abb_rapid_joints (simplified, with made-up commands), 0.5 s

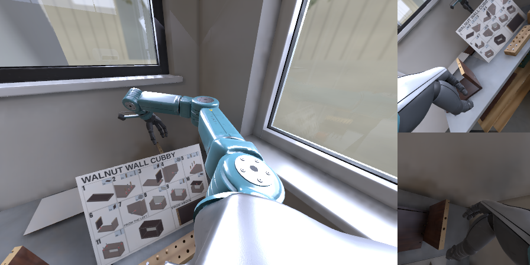R joints 111 71 -98 77 66 -108 79, 436 -585 1014, -30 17 -94, 7 -98 -20, 86, tips 15 -2 124, 21 96 125, 4 101 125. L joints 60 39 -38 121 71 -88 5, 449 123 995, -1 0 -100, -54 84 1, 7, tips 15 -31 124, 16 -63 126, 7 -44 75. Torso joints 280. Base. Head -75 29. Camera 102 -88 1361, 22 -85 -49, -97 -26 0
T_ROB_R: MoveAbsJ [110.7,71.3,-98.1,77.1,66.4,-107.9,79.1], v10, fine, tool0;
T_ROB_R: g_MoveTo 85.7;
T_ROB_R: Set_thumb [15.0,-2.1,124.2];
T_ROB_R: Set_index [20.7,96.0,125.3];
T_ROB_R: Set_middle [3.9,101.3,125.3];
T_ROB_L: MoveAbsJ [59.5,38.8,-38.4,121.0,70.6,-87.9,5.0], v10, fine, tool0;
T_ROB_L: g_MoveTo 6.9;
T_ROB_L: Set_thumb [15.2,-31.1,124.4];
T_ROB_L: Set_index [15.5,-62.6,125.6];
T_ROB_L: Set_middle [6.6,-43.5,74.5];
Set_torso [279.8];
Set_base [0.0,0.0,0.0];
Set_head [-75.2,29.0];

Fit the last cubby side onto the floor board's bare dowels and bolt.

T_ROB_R: MoveAbsJ [109.9,76.4,-96.1,81.5,65.3,-96.1,61.2], v50, fine, tool0;
T_ROB_R: g_MoveTo 46.0;
T_ROB_R: Set_thumb [15.2,17.2,124.3];
T_ROB_R: Set_index [20.7,76.5,125.4];
T_ROB_R: Set_middle [3.9,77.5,125.3];
T_ROB_L: g_MoveTo 6.8;
T_ROB_L: Set_thumb [15.4,-31.2,124.4];
T_ROB_L: Set_index [15.0,-63.4,125.9];
T_ROB_L: Set_middle [6.5,-43.5,74.6];
Set_base [0.1,0.2,0.0];
